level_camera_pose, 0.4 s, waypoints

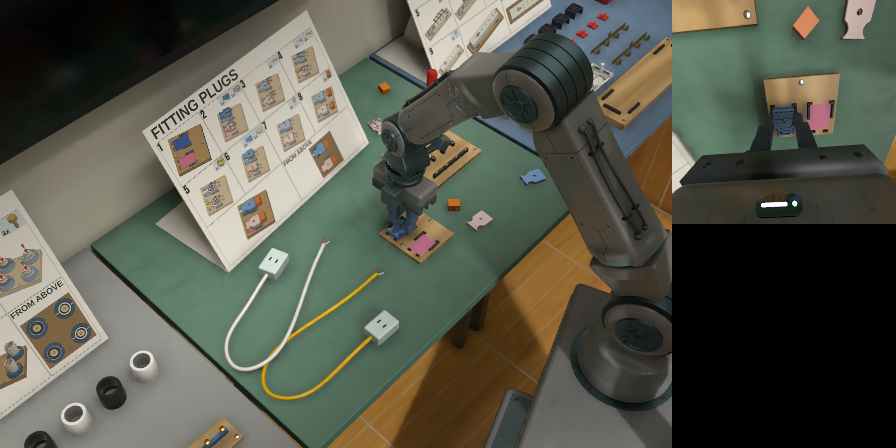R 94 1142 981, 0 100 0, 72 0 -69, 29. Base. Camera 1932, -2 76 65, 100 2 0
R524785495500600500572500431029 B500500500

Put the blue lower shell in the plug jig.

R524787495500600500572500431000
